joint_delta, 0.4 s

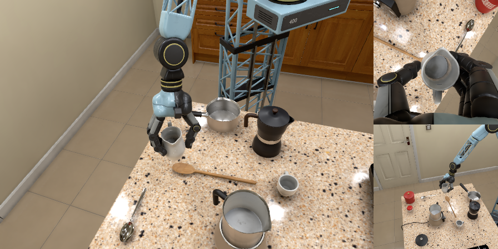R joints 76 44 9 108 29 13 7, 366 -650 171, 30 -20 -93, -28 -95 12, 68, tips 0 -47 176, 30 33 177, 0 45 178, -30 34 177. Torso joints 751. Camera 864 -803 786, -64 26 -72, 44 90 -6

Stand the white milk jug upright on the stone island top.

R607562556503509412502485t500520496i500493498m500484497r500492498 T499
